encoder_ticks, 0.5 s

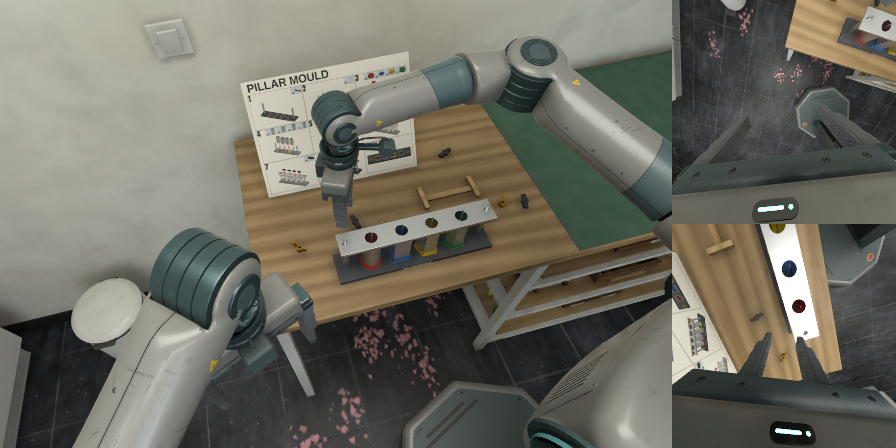R joints 99 7 -94 80 -80 89 32, 624 55 168, -2 0 -100, -65 76 1, 45. L joints 113 67 -76 126 -60 112 -114, 402 359 330, 0 0 -100, 0 -100 0, 128. Torso joints 699. Base. Camera 206 358 897, 46 -31 -83, -61 -79 -5
3174,2127,984,2962,1136,3066,2418,45,3336,2815,1186,3479,1362,3328,746,128,699,0,0,2048

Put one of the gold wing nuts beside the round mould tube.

3079,1944,938,2614,1088,3010,2450,43,3336,2814,1186,3480,1363,3327,748,128,699,0,0,2048
